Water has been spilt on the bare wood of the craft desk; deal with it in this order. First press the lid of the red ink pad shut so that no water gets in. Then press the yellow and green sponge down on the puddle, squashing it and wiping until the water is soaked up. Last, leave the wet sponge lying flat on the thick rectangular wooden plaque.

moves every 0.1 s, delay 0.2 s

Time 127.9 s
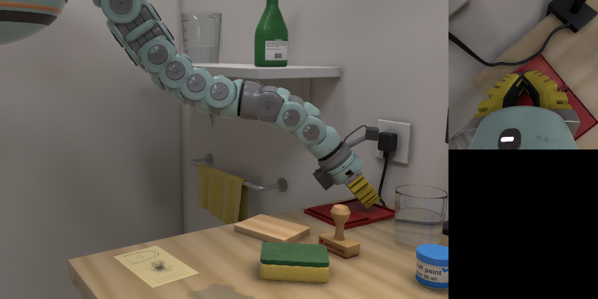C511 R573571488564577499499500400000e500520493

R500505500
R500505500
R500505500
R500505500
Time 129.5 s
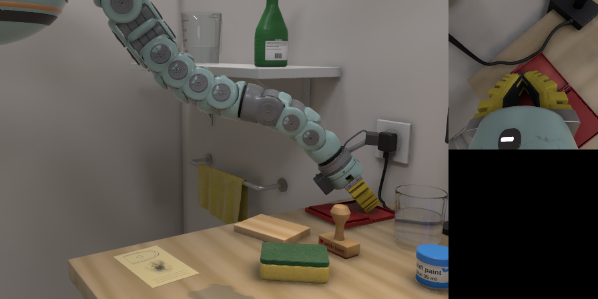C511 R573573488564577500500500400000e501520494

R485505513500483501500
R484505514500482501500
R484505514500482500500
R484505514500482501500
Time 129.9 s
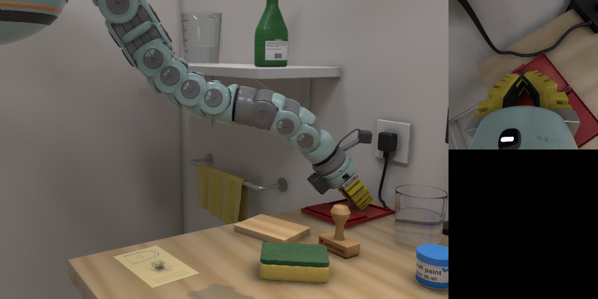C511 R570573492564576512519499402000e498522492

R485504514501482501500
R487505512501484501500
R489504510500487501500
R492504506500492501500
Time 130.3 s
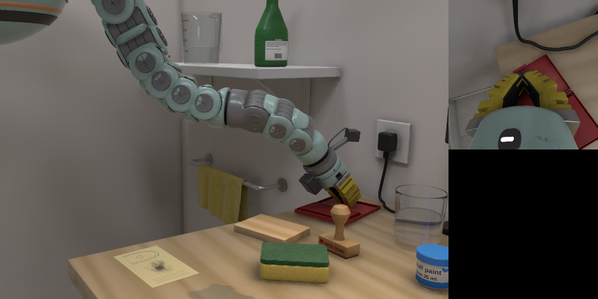C511 R564573497559576527542500409000e494524489

hold
hold
R497504501
hold
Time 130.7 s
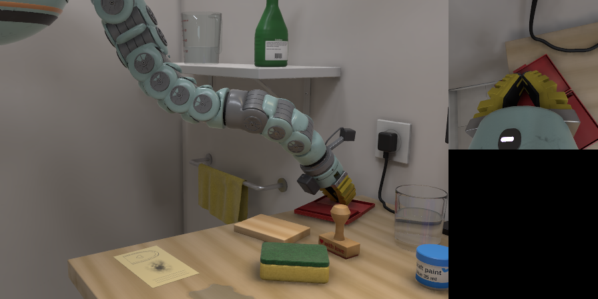C511 R563573499556576532550500413000e494524488

hold
R496505501500499501500
R494505503500496501500
R491505504500493501500
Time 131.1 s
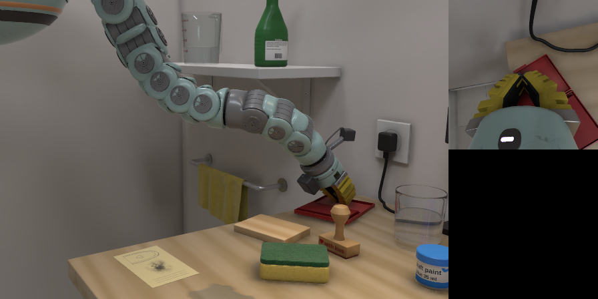C511 R563573499556576532550500413000e494524488

R489505505500492501500
R489505504500493501500
R492505503500495501500
R494505501
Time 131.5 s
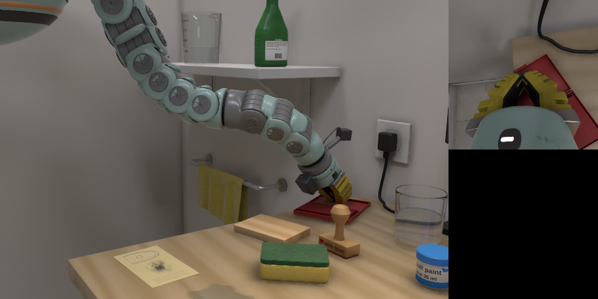C511 R561573501554576536557499417000e493524488

hold
hold
R496498500
R496491501499501501500
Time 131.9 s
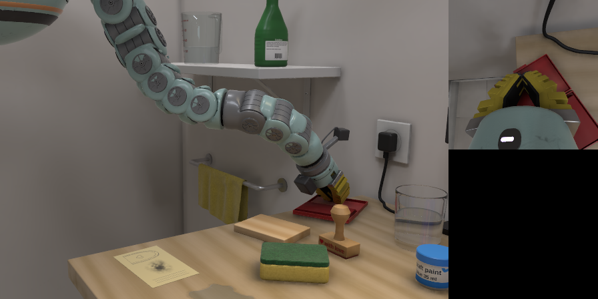C511 R560573501553576538559500419000e493525487

R496489505500506499500
R495491510502512498500
R492494513503516496500
R491495514503518496500
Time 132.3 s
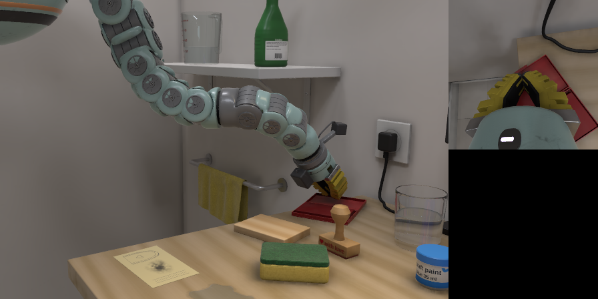C511 R558570502555576535554499416000e491525487

R492496514503518495500
R492496514503518494500
R491498514502518494500
R491499515502519494500
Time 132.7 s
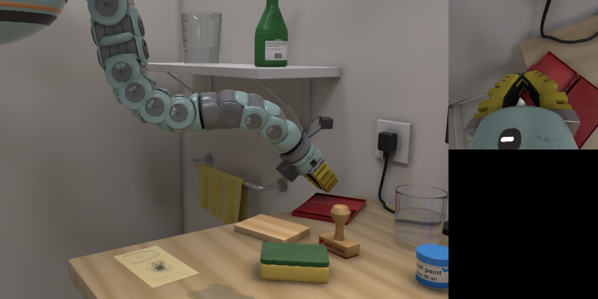C511 R555568507565572524536500407000e481529493

R492502514501519495500
R491504513501519495500
R492506511500519494500
R493509509500519494500
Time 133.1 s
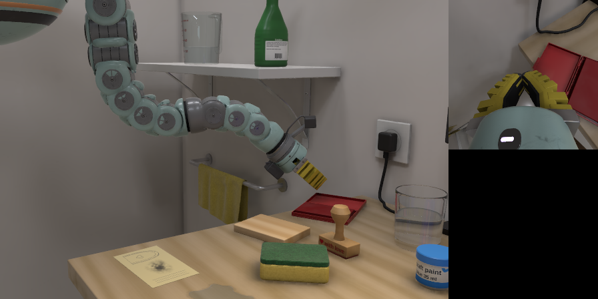C511 R551568513574567506508500400000e473533505

R495511507499517495500
R496513506498516496500e498498527
R498513504498516496500
R500514503499515495500
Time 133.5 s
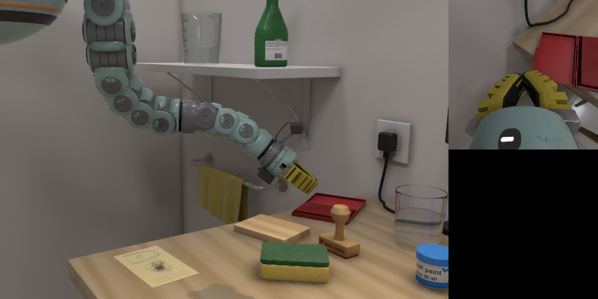C511 R549572517578561487483501402000e468533521

R502514501499516495500
R502515500498517495500
R504513498499517495500
R507513496500514497500
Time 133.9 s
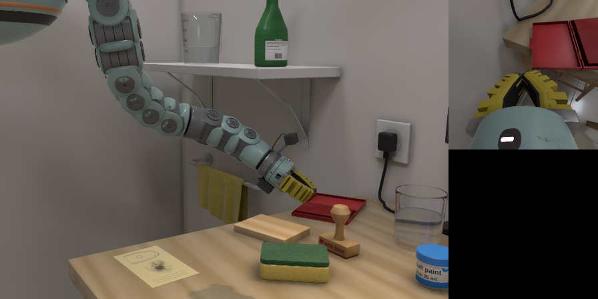C511 R549578518577555468462499408000e471534526

R509512494500511498500
R514507491500507499500
R516500489
R513493491
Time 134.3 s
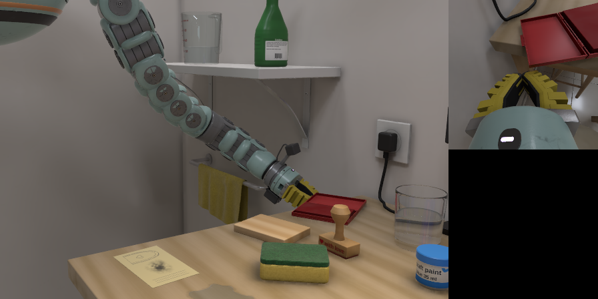C511 R552584516573551454446500416000e481533528

R506486495
R500483498
R499481498
R499480497
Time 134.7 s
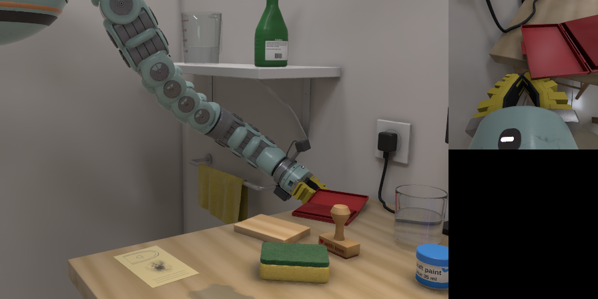C511 R556580513572551453445500417000e486531527

R498479496
R496480493
R495482490
R494483487
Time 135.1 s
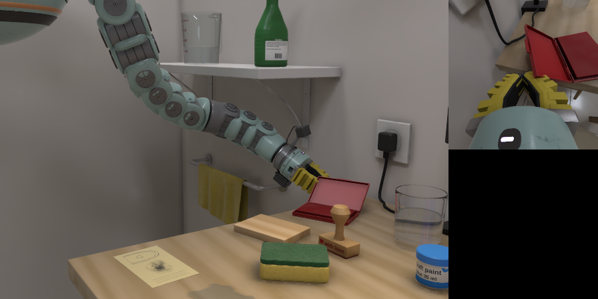C511 R556573512572552453445501417000e481531527

R493485485
R491490485
R492493485
R492496485
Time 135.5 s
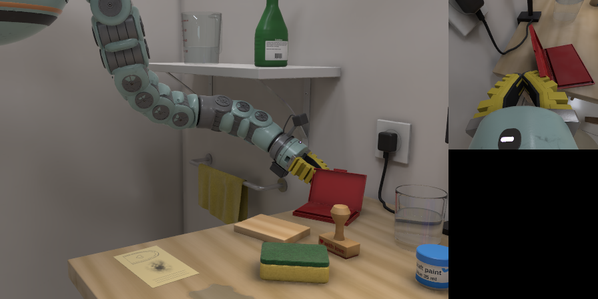C511 R553565507572552453445501416000e476530527

R491498486
R491499487
R492499487
R492501488
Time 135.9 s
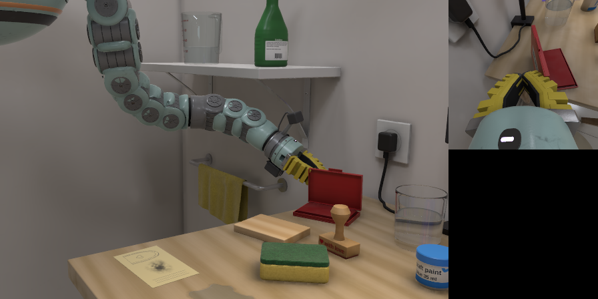C511 R549563501572551453445501416000e472531525

R493502489
R494502490
R494501490
R494501490
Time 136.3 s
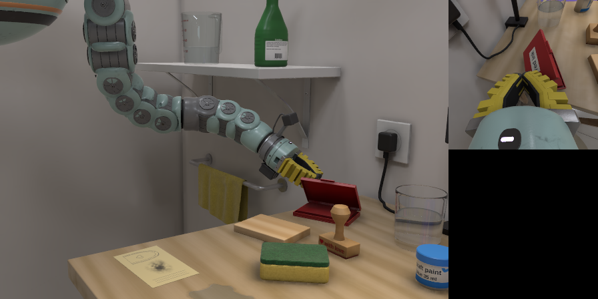C511 R546564497572551453445500416000e469532523

R494501491
hold
hold
R500500500
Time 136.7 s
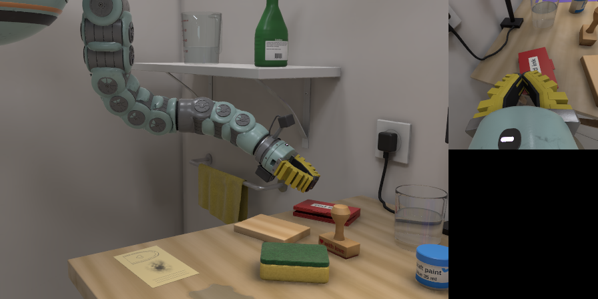C511 R544564493572551453445501417000e466533521

hold
hold
R501501498500496502500
R502501496501492503500
